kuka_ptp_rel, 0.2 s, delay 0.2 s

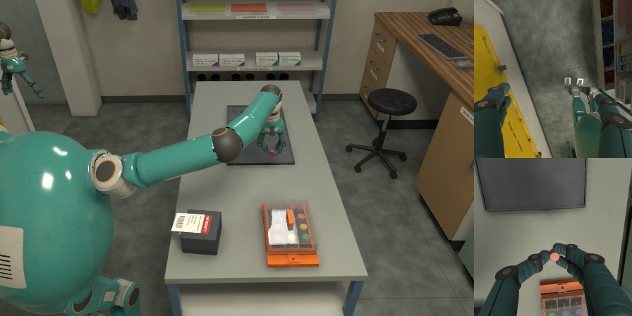R joints -35 113 54 71 107 -84 66, 450 -613 988, 10 -5 -99, 29 -95 8, 5, tips 0 -12 145, 12 8 146, -12 11 147. L joints 159 102 -105 111 -60 108 -48, 376 355 1126, 0 0 -100, 0 -100 0, 126, tips 0 75 145, 12 -74 147, -12 -74 147. Torso joints 412. Base. Camera -622 -781 1772, 77 22 -61, 27 -96 0

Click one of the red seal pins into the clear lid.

R: PTP_REL {A1 1.31, A2 -2.61, A3 0.52, A4 1.99, A5 -1.92, A6 -1.28, A7 0.19}
R: GRIP(0.0)
L: PTP_REL {A1 0.07, A2 0.04, A3 0.05, A4 0.11, A5 0.05, A6 0.05, A7 0.12}
